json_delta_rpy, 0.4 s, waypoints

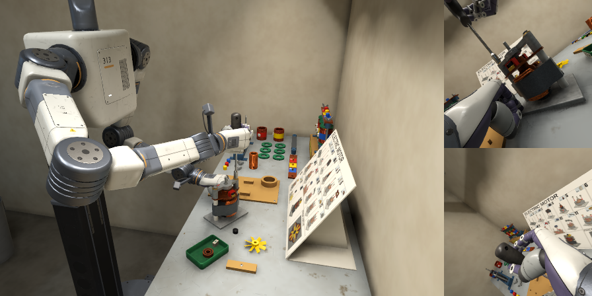R 493 63 317, -21 97 -11, 98 21 -7, 25, tips 16 24 125, 24 63 126, 9 64 126, -10 43 56, -22 41 51. L 465 91 18, 63 -11 -77, -76 13 -64, 0, tips 21 -44 80, 17 -48 124, 6 -44 74, -10 -41 66, -22 -39 60. Base. Camera 668 -846 644, -22 89 -39, 97 24 -1

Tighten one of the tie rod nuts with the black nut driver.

{"right": {"position": {"x": 2.2, "y": -0.4, "z": -3.6}, "rotation": {"roll": -0.5, "pitch": 0.3, "yaw": -13.2}, "grip": 0.11, "thumb": {"thumb_x": 3.5, "thumb_y": 45.3, "thumb_z": -20.9}, "index": {"index_x": -4.0, "index_y": -22.3, "index_z": -9.0}, "middle": {"middle_x": -4.7, "middle_y": -25.7, "middle_z": -13.9}, "ring": {"ring_x": -0.1, "ring_y": 0.3, "ring_z": -0.3}, "little": {"little_x": 0.4, "little_y": 0.0, "little_z": 0.0}}, "left": {"position": {"x": -2.2, "y": 2.2, "z": -17.4}, "rotation": {"roll": 0.6, "pitch": 1.8, "yaw": 0.0}, "thumb": {"thumb_x": 0.0, "thumb_y": -0.1, "thumb_z": -0.1}, "index": {"index_x": 3.0, "index_y": 14.5, "index_z": -7.0}, "middle": {"middle_x": 0.0, "middle_y": 0.0, "middle_z": -0.1}, "ring": {"ring_x": 0.0, "ring_y": 0.0, "ring_z": -0.1}, "little": {"little_x": -0.1, "little_y": 0.3, "little_z": -0.5}}}
